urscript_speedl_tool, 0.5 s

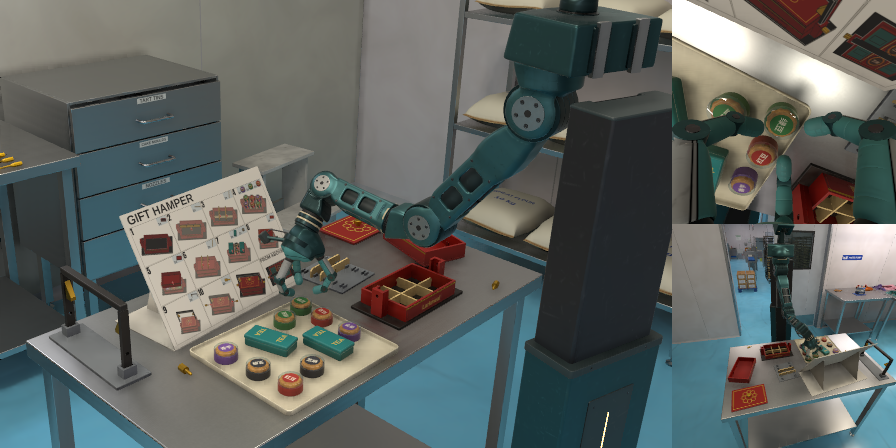R -43 882 1650, 0 100 0, 71 0 70, 50, tips 0 -33 138, 29 17 138, -28 16 138. Base. Camera 936, 2 40 92, 100 -4 0

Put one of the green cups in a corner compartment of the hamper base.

speedl(in_tool([0.001, -0.003, 0.024, -0.01, -0.01, -0.01]), a=5)
rq_move(169)
set_thumb([0.000, 0.000, 0.000])
set_index([0.000, 0.000, 0.000])
set_middle([0.000, 0.000, 0.000])
set_base([0.000, 0.000, 0.000])
